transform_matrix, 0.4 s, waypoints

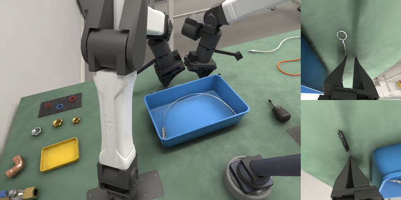R 377 -71 13, 0 26 -97, -100 1 0, 1. L 407 79 14, 1 -33 -95, 100 -8 4, 24. Camera -92 219 500, 66 -10 -74, -25 -96 -10
right matrix: -0.014 -1.000 0.004 0.377 -0.966 0.014 0.260 -0.071 -0.260 -0.001 -0.966 0.013; gripper: 0.001
left matrix: 0.092 0.996 0.012 0.407 0.942 -0.083 -0.326 0.079 -0.324 0.041 -0.945 0.014; gripper: 0.024

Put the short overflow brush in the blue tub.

right matrix: -0.028 -1.000 0.011 0.378 -0.966 0.029 0.257 -0.072 -0.257 -0.004 -0.966 0.015; gripper: 0.000
left matrix: 0.060 0.997 0.049 0.411 0.956 -0.043 -0.292 0.086 -0.289 0.064 -0.955 0.037; gripper: 0.026
